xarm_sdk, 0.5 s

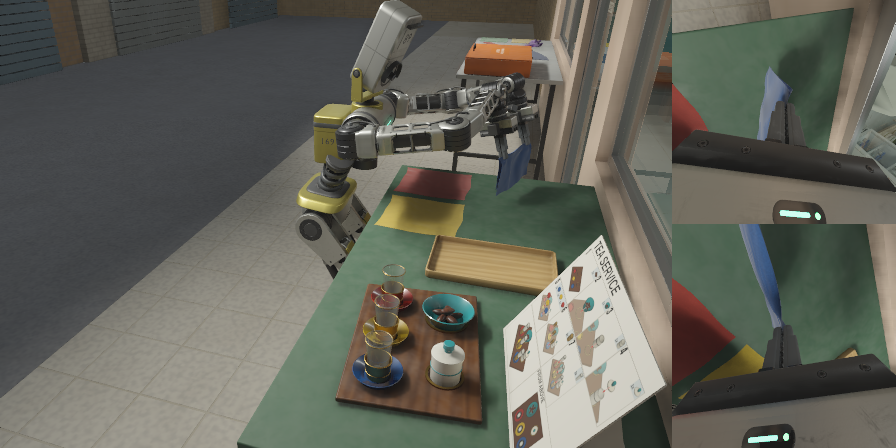R 488 55 174, 30 -9 -95, 87 -37 31, 2. L 560 228 174, 35 -12 -93, 86 -36 37, 2. Base. Camera 442 -1671 755, -26 85 -45, 96 29 0
right.set_servo_cartesian([488.0, 55.4, 174.4, 161.9, -1.8, 67.6])
right.set_gripper_position(14)
left.set_servo_cartesian([560.1, 228.4, 173.9, 158.6, -1.2, 67.8])
left.set_gripper_position(13)
base.move(0.0, 0.0, 0.0)

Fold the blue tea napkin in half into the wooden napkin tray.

right.set_servo_cartesian([470.5, 44.9, 176.1, 162.3, -2.9, 55.3])
right.set_gripper_position(3)
left.set_servo_cartesian([578.7, 198.2, 175.7, 156.6, -1.8, 55.6])
left.set_gripper_position(0)
